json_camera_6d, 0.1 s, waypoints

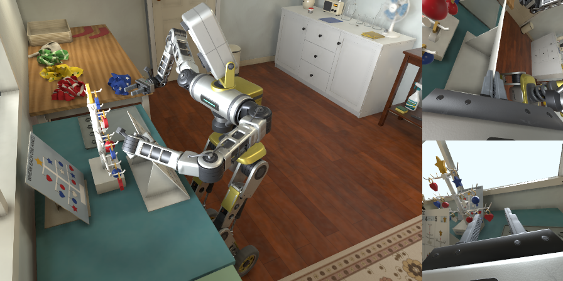R -434 -264 1676, -70 40 -59, -71 -43 56, 52. L -271 22 1290, 0 3 100, 79 -61 2, 3. Base. Camera 1026, 2 -82 -58
{"right": {"position": [-0.434, -0.264, 1.676], "rotation": [0.027, -0.812, -0.583, -0.712, -0.425, 0.559], "gripper": 0.052}, "left": {"position": [-0.271, 0.022, 1.290], "rotation": [-0.611, -0.791, 0.029, 0.791, -0.611, 0.019], "gripper": 0.003}, "base": [0.000, 0.000, 0.000]}

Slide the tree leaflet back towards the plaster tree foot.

{"right": {"position": [-0.434, -0.264, 1.676], "rotation": [0.027, -0.812, -0.583, -0.712, -0.425, 0.559], "gripper": 0.052}, "left": {"position": [-0.272, 0.021, 1.291], "rotation": [-0.614, -0.789, 0.029, 0.789, -0.614, 0.015], "gripper": 0.036}, "base": [0.000, 0.000, 0.000]}
